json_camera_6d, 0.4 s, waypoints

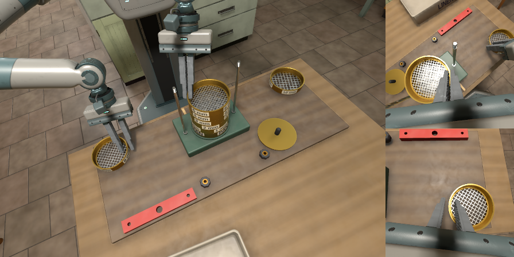R -224 62 698, 18 81 56, -97 24 -3, 26. L -13 -102 598, 3 83 56, -99 -7 14, 4. Base. Camera 644, -10 -53 -84
{"right": {"position": [-0.224, 0.062, 0.698], "rotation": [0.158, 0.542, -0.825, -0.970, 0.240, -0.029], "gripper": 0.026}, "left": {"position": [-0.013, -0.102, 0.598], "rotation": [-0.157, 0.557, -0.816, -0.987, -0.066, 0.144], "gripper": 0.004}, "base": [0.000, 0.000, 0.000]}

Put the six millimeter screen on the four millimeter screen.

{"right": {"position": [-0.223, 0.062, 0.698], "rotation": [0.158, 0.542, -0.825, -0.970, 0.240, -0.028], "gripper": 0.006}, "left": {"position": [-0.013, -0.100, 0.599], "rotation": [-0.158, 0.557, -0.816, -0.987, -0.066, 0.145], "gripper": 0.026}, "base": [0.000, 0.000, 0.000]}
